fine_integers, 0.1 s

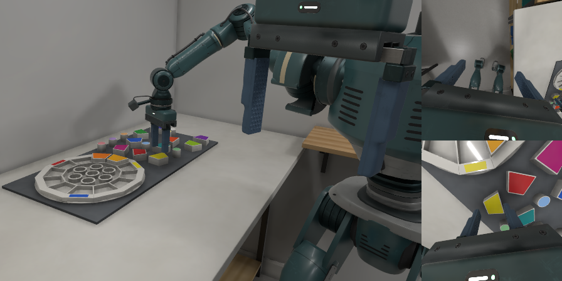R 168 -618 849, 1 1 -100, -6 -100 -1, 51. L 477 51 1126, 0 0 -100, 0 -100 0, 110. Base. Camera 734 198 1215, -66 -68 -32, -73 67 7
16803,-61827,84886,-31332,1018,-165,5121,47744,5130,112645,31412,-6,-10,11000,0,0,0

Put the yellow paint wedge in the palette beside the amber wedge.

15839,-61465,83986,-31249,-484,-29,5120,47764,5117,112633,31415,-6,-3,11000,2,7,0
